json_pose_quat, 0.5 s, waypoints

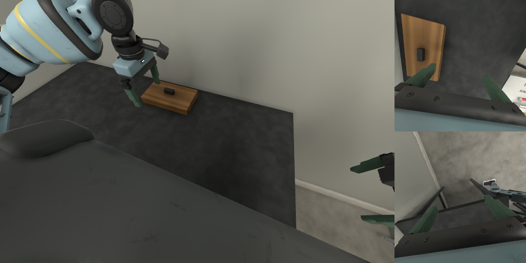R 395 -329 909, -1 0 -100, -100 0 1, 110. L 454 320 958, 0 0 -100, -100 -4 0, 110. Base. Head 23 57. Camera 191 27 1258, 50 21 -84, 39 -92 0
{"right": {"position": [0.395, -0.329, 0.909], "rotation": [0.006, 0.707, -0.708, -0.005], "gripper": 0.110}, "left": {"position": [0.454, 0.320, 0.958], "rotation": [0.000, -0.721, 0.693, -0.003], "gripper": 0.110}, "base": [0.000, 0.000, 0.000], "head": [0.400, 0.999]}

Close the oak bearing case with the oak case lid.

{"done": true}
